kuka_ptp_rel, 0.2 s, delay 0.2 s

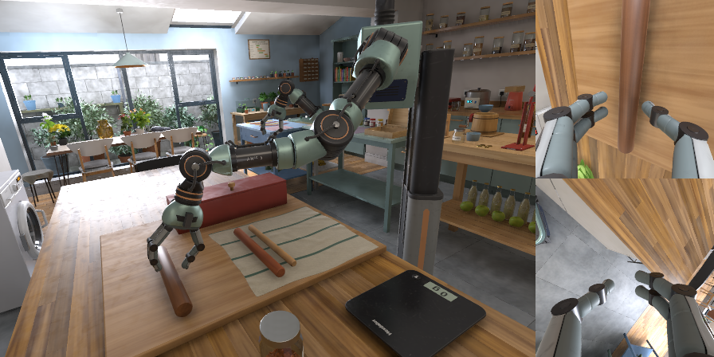R joints 18 4 117 4 -110 2, 542 -251 208, 43 0 -90, 90 0 43, 28, tips 0 -23 145, 12 22 146, -12 22 146. L joints 29 44 52 30 -68 20, 551 672 79, 27 26 -93, -67 -64 -38, 47, tips 0 32 145, 12 -32 147, -12 -31 146. Torso joints 896. Base. Camera 170 1186 463, 25 -92 -31, -97 -24 -6

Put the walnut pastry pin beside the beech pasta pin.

R: PTP_REL {A1 -0.04, A2 0.00, A3 0.10, A4 0.00, A5 -0.04, A6 0.01}
R: GRIP(27.7)
L: PTP_REL {A1 3.00, A2 -0.98, A3 -5.67, A4 -0.60, A5 1.97, A6 -2.39}
L: GRIP(46.4)
